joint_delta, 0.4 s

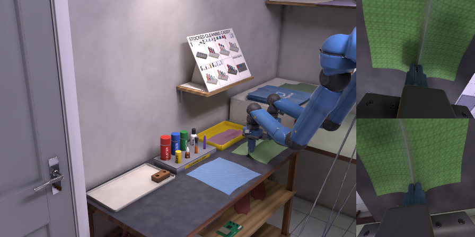R joints -5 14 92 0 -106 -85, 518 -174 41, 0 1 -100, 100 1 0, 2. L joints -22 19 85 0 -104 -66, 516 34 40, 0 0 -100, -100 -2 0, 2. Torso joints 688. Base. Camera -414 1703 938, 61 -71 -36, -76 -66 0

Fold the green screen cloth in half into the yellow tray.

R498492604492452499498 L489493601477450498498 B500500500
